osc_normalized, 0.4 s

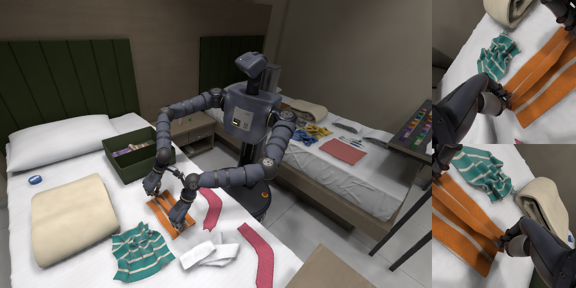R 641 -144 633, -20 -9 -98, 98 -5 -20, 0, tips 14 49 122, 22 49 125, 2 51 127, -12 47 121, -28 49 109. L 676 67 632, -15 16 -97, -93 31 20, 0, tips 16 -38 125, 22 -52 126, 4 -50 126, -12 -47 122, -27 -48 109. Base. Camera 1055 478 1437, -68 -47 -56, -60 79 7

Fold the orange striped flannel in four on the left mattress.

[0.090, -0.020, -0.084, 0.001, 0.075, -0.009, 1.00, 0.000, 0.000, 0.000, 0.000, 0.000, 0.000, 0.000, 0.000, 0.000, 0.000, 0.000, 0.000, 0.000, 0.000, 0.000, 0.084, -0.017, -0.082, 0.015, 0.068, 0.013, 1.00, 0.000, 0.000, 0.000, 0.000, 0.000, 0.000, 0.000, 0.000, 0.000, 0.000, 0.000, 0.000, 0.000, 0.000, 0.000, 0.000, 0.000, 0.000]
